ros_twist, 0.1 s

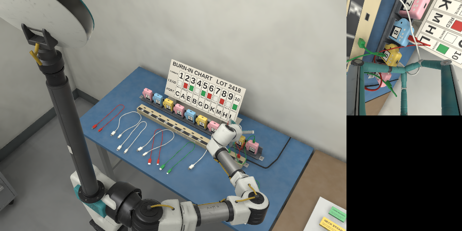R 782 -194 894, 72 1 -69, 69 -5 72, 0, tips 0 -3 165, 7 3 167, -7 3 167. Base. Camera -284 -604 2300, 51 41 -75, 59 -81 -4

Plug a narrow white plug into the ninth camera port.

twist: {linear: {x: -0.001, y: -0.002, z: -0.023}, angular: {x: 0.00, y: 0.00, z: 0.00}}
gripper: {position: 0.000}
thumb: {thumb_x: 0.000, thumb_y: 0.000, thumb_z: 0.000}
index: {index_x: 0.000, index_y: 0.000, index_z: 0.000}
middle: {middle_x: 0.000, middle_y: 0.000, middle_z: 0.000}
cmd_vel: {linear: {x: 0.000, y: 0.000}, angular: {z: 0.00}}
